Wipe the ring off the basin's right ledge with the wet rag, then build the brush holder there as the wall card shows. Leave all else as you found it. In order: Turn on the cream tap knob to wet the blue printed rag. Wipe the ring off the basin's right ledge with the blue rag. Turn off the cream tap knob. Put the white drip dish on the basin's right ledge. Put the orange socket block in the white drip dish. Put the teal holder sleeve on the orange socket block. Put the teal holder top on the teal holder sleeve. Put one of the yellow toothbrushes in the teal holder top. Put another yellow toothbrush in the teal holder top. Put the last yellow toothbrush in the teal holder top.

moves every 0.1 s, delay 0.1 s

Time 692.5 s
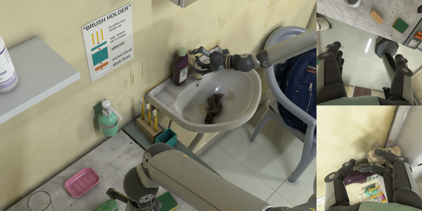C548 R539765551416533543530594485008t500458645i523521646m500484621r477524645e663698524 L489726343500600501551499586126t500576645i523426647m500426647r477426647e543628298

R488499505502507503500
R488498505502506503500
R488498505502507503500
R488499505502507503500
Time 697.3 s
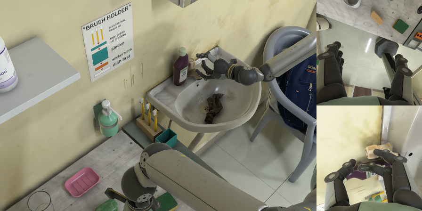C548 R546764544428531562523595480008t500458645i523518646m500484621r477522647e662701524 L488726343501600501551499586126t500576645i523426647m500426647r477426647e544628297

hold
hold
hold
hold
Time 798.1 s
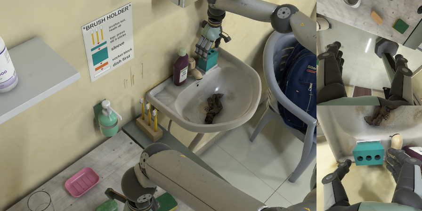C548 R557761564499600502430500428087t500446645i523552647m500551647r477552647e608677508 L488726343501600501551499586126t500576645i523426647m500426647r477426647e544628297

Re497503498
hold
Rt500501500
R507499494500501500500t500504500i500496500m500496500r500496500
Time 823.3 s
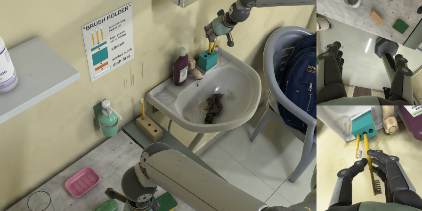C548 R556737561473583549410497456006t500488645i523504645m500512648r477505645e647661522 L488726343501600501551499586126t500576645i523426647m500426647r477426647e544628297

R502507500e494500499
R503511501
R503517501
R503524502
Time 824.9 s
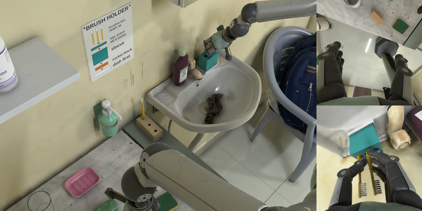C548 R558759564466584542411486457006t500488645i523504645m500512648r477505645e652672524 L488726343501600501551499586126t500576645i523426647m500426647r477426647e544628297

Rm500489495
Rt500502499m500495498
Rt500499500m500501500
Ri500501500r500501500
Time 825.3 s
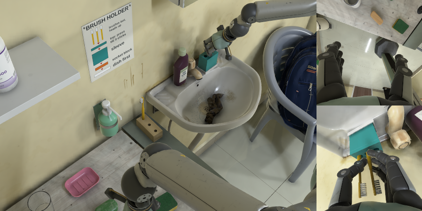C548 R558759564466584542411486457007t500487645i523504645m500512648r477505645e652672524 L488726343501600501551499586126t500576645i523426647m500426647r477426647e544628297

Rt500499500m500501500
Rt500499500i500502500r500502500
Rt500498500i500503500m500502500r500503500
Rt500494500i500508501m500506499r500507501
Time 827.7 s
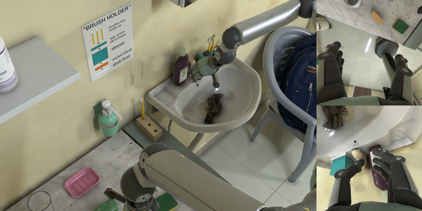C548 R539763524468585542411489455016t500482645i523517647m500516647r477516646e625669517 L488726343501600501551499586126t500576645i523426647m500426647r477426647e544628297

R463511460e451509470
R461510462500499499500e453512467
R461510463e456513464
R461509464500500499500e458512459
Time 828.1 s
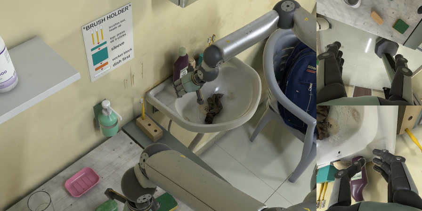C548 R523768506469585542412491454016t500482645i523517647m500516647r477516646e604672504 L488726343501600501551499586126t500576645i523426647m500426647r477426647e544628297

R462510464500499499500
R460510465
R460510468
R464510475500500500500
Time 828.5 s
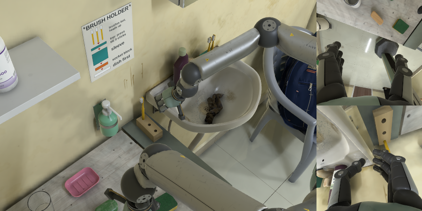C548 R504773491471586542412493454016t500482645i523517647m500516647r477516646e587679486 L488726343501600501551499586126t500576645i523426647m500426647r477426647e544628297

R470509484
R480507495
R491505504
R498503507
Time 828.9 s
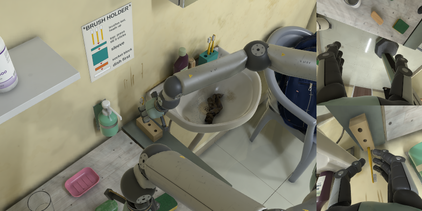C548 R491777483471586542412493454016t500482645i523517647m500516647r477516646e578686468 L488726343501600501551499586126t500576645i523426647m500426647r477426647e544628297

R501501504
hold
hold
hold
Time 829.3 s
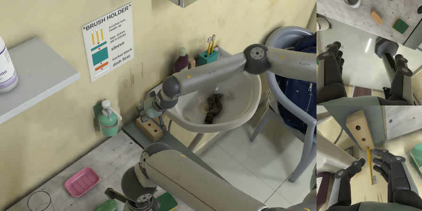C548 R490778485471586542412493454016t500482645i523517647m500516647r477516646e578688467 L488726343501600501551499586126t500576645i523426647m500426647r477426647e544628297

hold
R502499501
R504498502
hold
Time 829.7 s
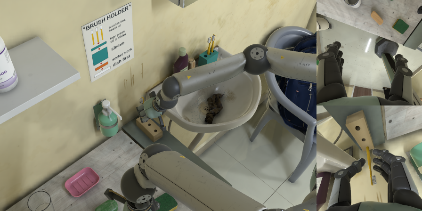C548 R489778484471586542412493453016t500482645i523517647m500516647r477516646e578688467 L488726343501600501551499586126t500576645i523426647m500426647r477426647e544628297

hold
hold
R501500501
R499502505t500498500i500502500m500503500r500503501
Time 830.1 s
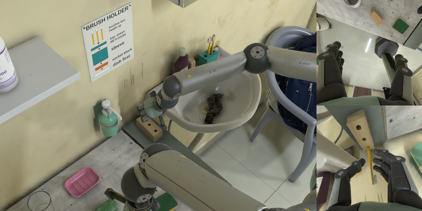C548 R490778485471586542412493454016t500482645i523517647m500516647r477516646e578688468 L488726343501600501551499586126t500576645i523426647m500426647r477426647e544628297

R497505511
R494507516r500502500
R492508520501500501500m500501500r500501500
R493506518
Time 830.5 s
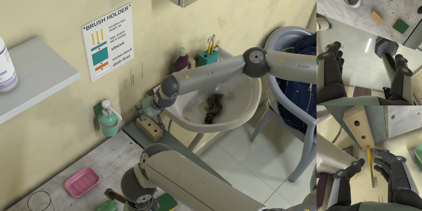C548 R488781489471586542412493454020t500481645i523518647m500518647r477518647e578691465 L488726343501600501551499586126t500576645i523426647m500426647r477426647e544628297

R497505513
R500501506
hold
hold
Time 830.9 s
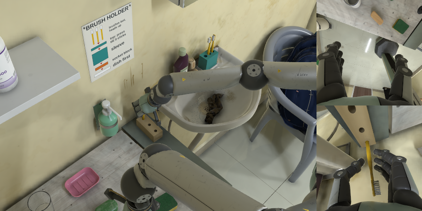C548 R484783495470585543412493454021t500480645i523518647m500519647r477518647e577697458 L488726343501600501551499586126t500576645i523426647m500426647r477426647e544628297

hold
hold
hold
Rt500504500i500496500m500496500r500496500
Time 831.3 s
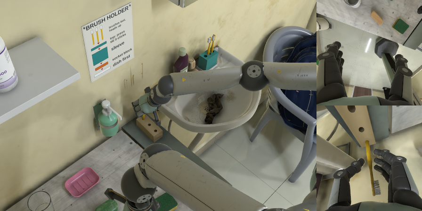C548 R484783495470585543412493454021t500480645i523518647m500519647r477518647e577697458 L488726343501600501551499586126t500576645i523426647m500426647r477426647e544628297

Rt500505500i500494500m500494500r500495500
Rt500505500r500495500
Rt500505500i500494500m500494500r500495500
Rt500505500i500494500m500494500r500495500
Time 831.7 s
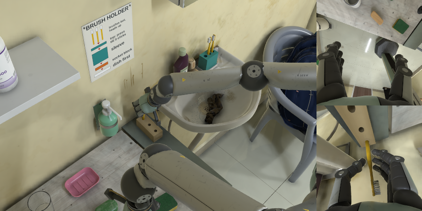C548 R484783495470585543412493454013t500484645i523514647m500514647r477514647e577697458 L488726343501600501551499586126t500576645i523426647m500426647r477426647e544628297

Rt500505500i500494500m500494500r500495500
Rt500500499i500494500m500499500r500494500
Ri500495500m500499499r500494500
Rt500504498i500499499m500495498r500499499
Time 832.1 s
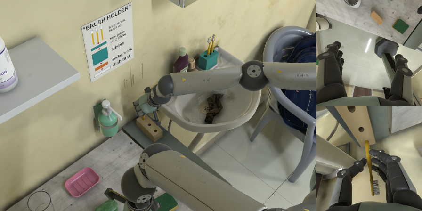C548 R484783495470585543412493454008t500486646i523508647m500512648r477509647e577697458 L488726343501600501551499586126t500576645i523426647m500426647r477426647e544628297

Rt500508498i500499499m500494498r500499499
Rt500511497i500498498m500492498r500499498
Rt500509497
Rm500491497
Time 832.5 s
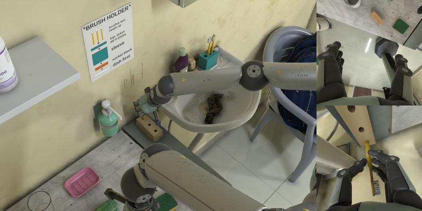C548 R484783495470585543412493454007t500488645i523505646m500512648r477506646e577697458 L488726343501600501551499586126t500576645i523426647m500426647r477426647e544628297

Rm500490496
Rt500506498
hold
hold
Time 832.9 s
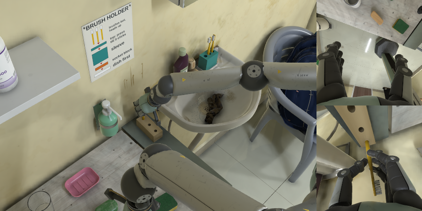C548 R484783495470585543412493454006t500489645i523504645m500513648r477505645e577697458 L488726343501600501551499586126t500576645i523426647m500426647r477426647e544628297

hold
R504491500
R504481500
R505467501
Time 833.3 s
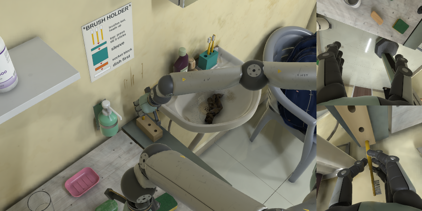C548 R484782495470585543412493453006t500488645i523504645m500513648r477505645e577696459 L488726343501600501551499586126t500576645i523426647m500426647r477426647e544628297

R507456501
R515452505
R524455510
R534464516
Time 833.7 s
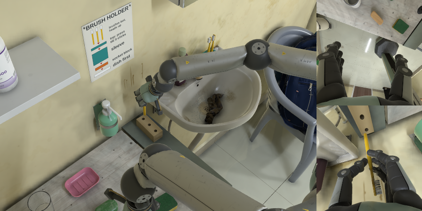C548 R487765495470585543412492453006t500488645i523504645m500513648r477505645e579682471 L488726343501600501551499586126t500576645i523426647m500426647r477426647e544628297

R541472520
R544476523
R545478524500501499500
R543481525e533484532
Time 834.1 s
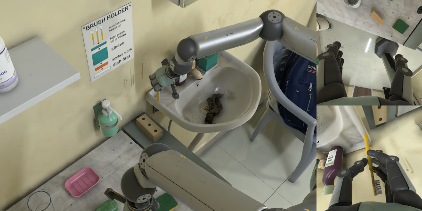C548 R502752504469585543412492453006t500488645i523504645m500513648r477505645e593670492 L488726343501600501551499586126t500576645i523426647m500426647r477426647e544628297

R543482527e534477527
R542485529500501500500e536480525
R543488531e538487525
R543490533e540494525
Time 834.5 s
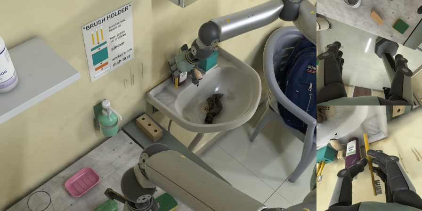C548 R520744515470585544411493454006t500488645i523504645m500513648r477505645e609661505 L488726343501600501551499586126t500576645i523426647m500426647r477426647e544628297

R542491534
R542491535500501500500
R540491534
R537491537
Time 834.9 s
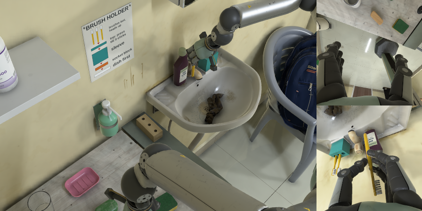C548 R538740529470585544411492455006t500488645i523504645m500513648r477505645e628659516 L488726343501600501551499586126t500576645i523426647m500426647r477426647e544628297

R533492539500501500500e535501510
R529492539
R524494536
R513498528
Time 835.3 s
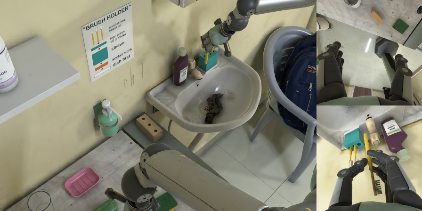C548 R553737546471585544411492456006t500488645i523504645m500513648r477505645e645660521 L488726343501600501551499586126t500576645i523426647m500426647r477426647e544628297

R503501518
R499502509
hold
R500499500501500500500
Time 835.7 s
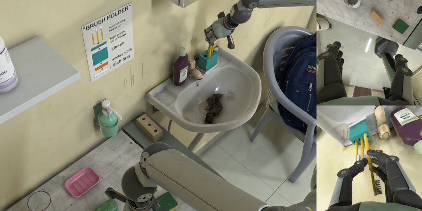C548 R556737555471585544411492456006t500488645i523504645m500513648r477505645e649662522 L488726343501600501551499586126t500576645i523426647m500426647r477426647e544628297

hold
hold
hold
hold
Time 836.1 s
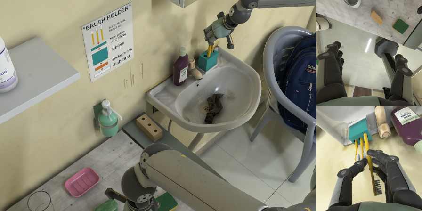C548 R555737556471585545411493456006t500488645i523504645m500513648r477505645e649662522 L488726343501600501551499586126t500576645i523426647m500426647r477426647e544628297

hold
hold
R500499498
hold
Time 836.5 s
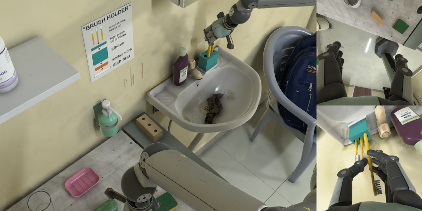C548 R555737556471585545411493456006t500488645i523504645m500513648r477505645e649662522 L488726343501600501551499586126t500576645i523426647m500426647r477426647e544628297

hold
Rm500489496
hold
R499499502501500500500
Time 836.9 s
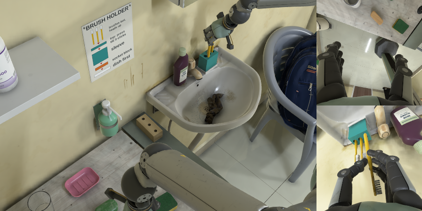C548 R555737555471584545411493456006t500488645i523504645m500513648r477505645e649662522 L488726343501600501551499586126t500576645i523426647m500426647r477426647e544628297

R493499506503500499500
R491500507505500498500
R492501503505500497500
R496503500504500498500
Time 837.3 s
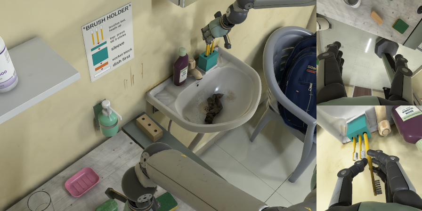C548 R552737558472583548411496455006t500488645i523504645m500513648r477505645e645662522 L488726343501600501551499586126t500576645i523426647m500426647r477426647e544628297

R499504500
R502508501
R504513501
R504520502e495507501
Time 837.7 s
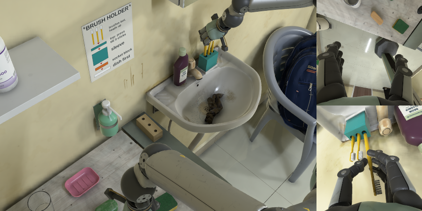C548 R551740558474582551411499455006t500488645i523504645m500513648r477505645e642662521 L488726343501600501551499586126t500576645i523426647m500426647r477426647e544628297

R503525502e494508501
R503525503498500502500
R506522504494500505500
R507518504493500507500
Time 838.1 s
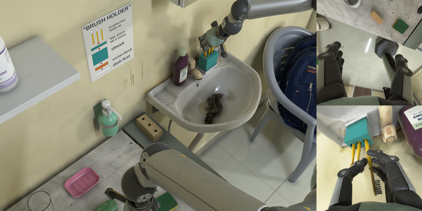C548 R552750559473582550410498455006t500488645i523504645m500513648r477505645e642666522 L488726343501600501551499586126t500576645i523426647m500426647r477426647e544628297

R506515502496500505500
R503513501
R500511500499500501500
R499508499
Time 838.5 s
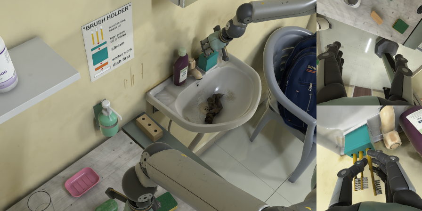C548 R554757560468583545411489456006t500488645i523504645m500513648r477505645e647671524 L488726343501600501551499586126t500576645i523426647m500426647r477426647e544628297

hold
hold
hold
hold
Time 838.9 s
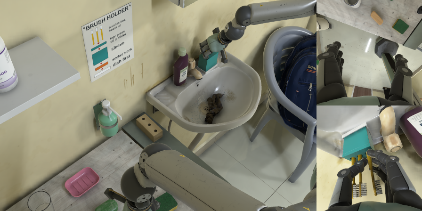C548 R553760560468584544411488456006t500488645i523504645m500513648r477505645e647672524 L488726343501600501551499586126t500576645i523426647m500426647r477426647e544628297

hold
Rt500504498m500491496
R501499499t500501499m500497499
Rt500499500m500501500
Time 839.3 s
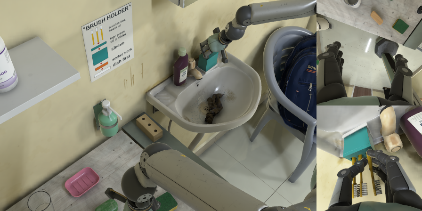C548 R553760560467584544411488456006t500488645i523504645m500513648r477505645e647672524 L488726343501600501551499586126t500576645i523426647m500426647r477426647e544628297

Ri500501500r500501500
Rt500499500i500502500m500501500r500502500
Rt500499500m500501500
Rt500496500i500504500m500503500r500504500
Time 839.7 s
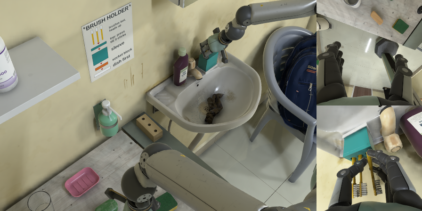C548 R554759560467584544411488456009t500487645i523504645m500514648r477505645e647672524 L488726343501600501551499586126t500576645i523426647m500426647r477426647e544628297

Rt500493500i500509501m500504499r500507501
Rt500493500i500509501m500502499r500508501
Rt500494500i500508501
Rt500496500m500499499r500504501
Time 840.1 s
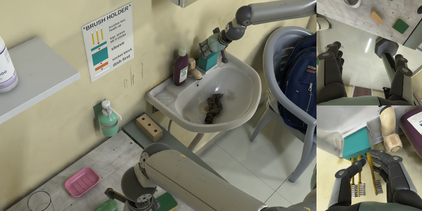C548 R553759560467584544411488456017t500483645i523511646m500517648r477511645e647672524 L488726343501600501551499586126t500576645i523426647m500426647r477426647e544628297

hold
R502499499
R503497493
R506495485r500501500
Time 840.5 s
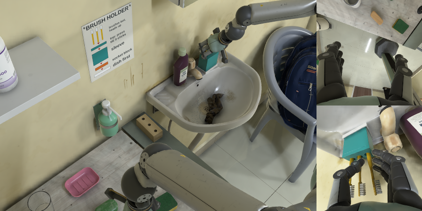C548 R554759560468584544411488456019t500480645i523516646m500516647r477515646e647672524 L488726343501600501551499586126t500576645i523426647m500426647r477426647e544628297

R512491473t500502500
R517488463t500503500e510492500
R519485458e509489499
R521485456
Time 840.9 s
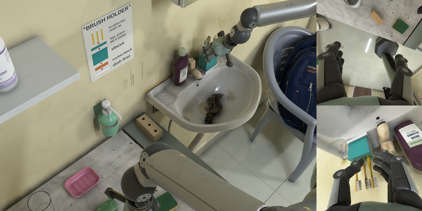C548 R558756550467583544411488456018t500480645i523516646m500516647r477516646e652670524 L488726343501600501551499586126t500576645i523426647m500426647r477426647e544628297

R521486457
R519487460
R514490471500500499500
R509494482
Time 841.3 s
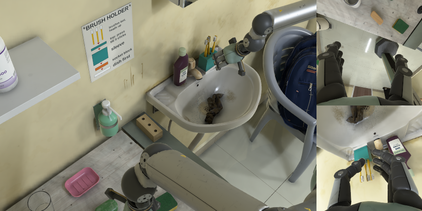C548 R566750531467583545411488456016t500482645i523516646m500516647r477516646e655667524 L488726343501600501551499586126t500576645i523426647m500426647r477426647e544628298

R505497491
R503498496
hold
R501499499
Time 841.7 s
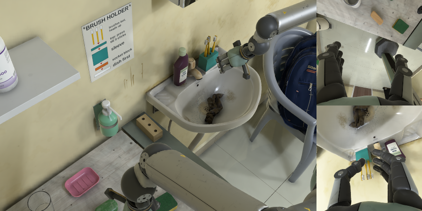C548 R568748526468583545411489456016t500482645i523516646m500516647r477516646e655666524 L488726343501600501551499586126t500576645i523426647m500426647r477426647e544628298

hold
hold
hold
hold
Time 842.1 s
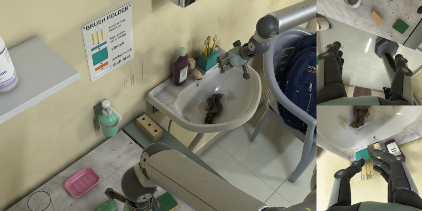C548 R568748526468584544411489456016t500482645i523516646m500516647r477516646e655666524 L488726343501600501551499586126t500576645i523426647m500426647r477426647e544628298

hold
hold
hold
hold
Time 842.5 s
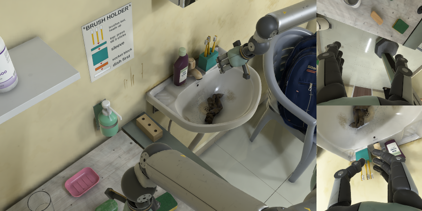C548 R568748526468584544411489456016t500482645i523516646m500516647r477516646e655666524 L488726343501600501551499586126t500576645i523426647m500426647r477426647e544628298

hold
hold
hold
hold
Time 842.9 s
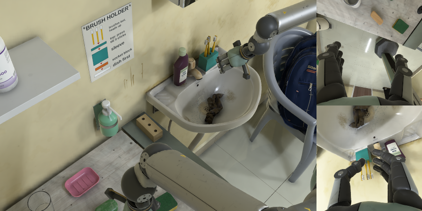C548 R568748526468584544411489456016t500482645i523516646m500516647r477516646e655666524 L488726343501600501551499586126t500576645i523426647m500426647r477426647e544628298

hold
hold
hold
hold
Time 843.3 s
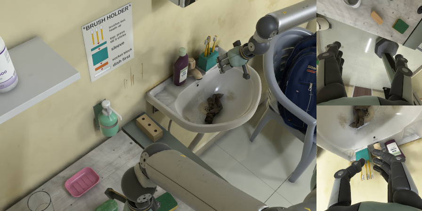C548 R568748526468584544411489456016t500482645i523516646m500516647r477516646e655666524 L488726343501600501551499586126t500576645i523426647m500426647r477426647e544628298

done
